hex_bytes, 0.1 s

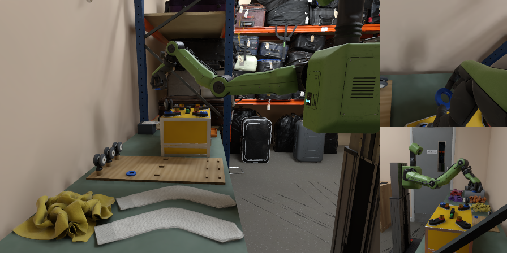R -156 64 1181, -2 100 -8, -73 4 68, 20, tips 16 23 106, 17 71 107, 6 45 63, -10 44 55. Base. Camera 391, 0 20 98, 100 0 0

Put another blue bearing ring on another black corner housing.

6EB8477E87EB82B89EF3B800800800800800800800800800800800800800800800
